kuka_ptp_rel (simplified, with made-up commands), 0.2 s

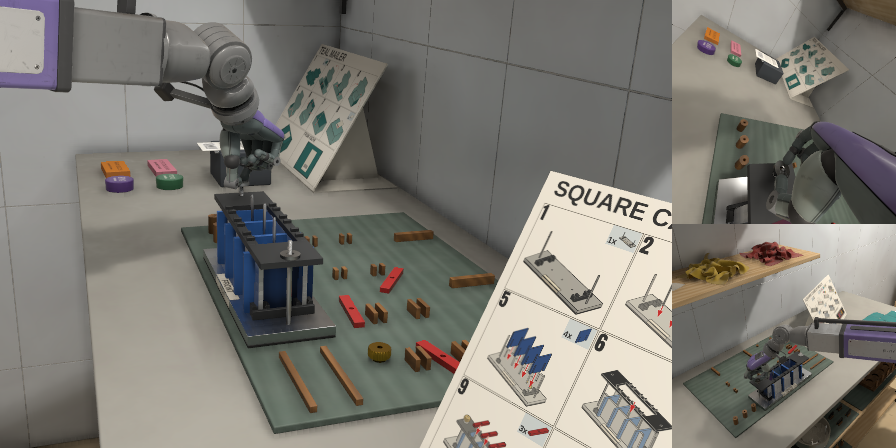R joints -18 84 93 21 -52 -37, 659 265 927, -1 0 -100, 70 72 0, 1, tips 18 31 104, 19 63 105, 7 32 73, -8 28 67, -16 31 59. Torso joints 690. Base. Camera 300 -744 1229, 43 84 -32, 90 -44 4

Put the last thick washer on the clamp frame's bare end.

PTP_REL {A1 0.00, A2 -0.30, A3 0.7, A4 0.09, A5 0.28, A6 -0.14}
GRIP(0.0)
